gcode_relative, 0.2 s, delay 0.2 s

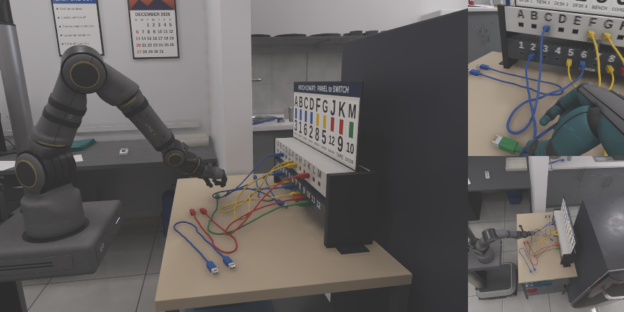R 478 210 64, 9 62 -78, 99 -15 -1, 13, tips 13 21 104, 13 58 105, 5 36 62. Base. Camera 433 -774 394, 10 97 -23, 99 -11 -3

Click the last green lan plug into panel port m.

G91 G1 X-0.1 Y-0.4 Z-0.7 A0.0 B0.0 C0.0 S12.7
